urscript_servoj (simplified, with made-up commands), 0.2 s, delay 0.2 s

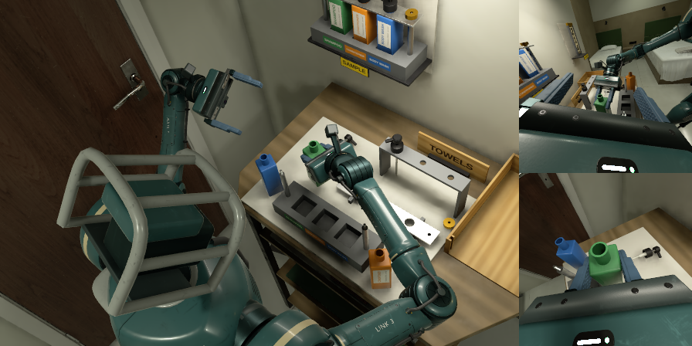R joints 65 19 -71 91 -104 43 -12, 511 121 173, 24 81 -53, 96 -28 0, 46. L joints 31 28 20 102 -70 97 -64, 441 244 340, 19 -98 -7, -90 -15 -40, 110. Torso joints 405. Base. Camera -20 -464 1203, 32 51 -80, 66 -72 -20
right: servoj([1.1331, 0.3285, -1.2375, 1.5844, -1.8131, 0.7456, -0.2041])
right: rq_move(149)
left: servoj([0.5387, 0.4805, 0.3483, 1.7884, -1.2131, 1.6977, -1.1131])
left: rq_move(0)
set_torso([0.405])
set_base([0.000, 0.000, 0.0000])

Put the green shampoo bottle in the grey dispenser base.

right: servoj([1.1178, 0.4309, -1.2183, 1.8117, -1.6815, 0.8187, -0.2992])
right: rq_move(163)
left: servoj([0.5391, 0.4806, 0.3478, 1.7876, -1.2137, 1.6977, -1.1133])
set_base([0.000, 0.000, -0.0001])
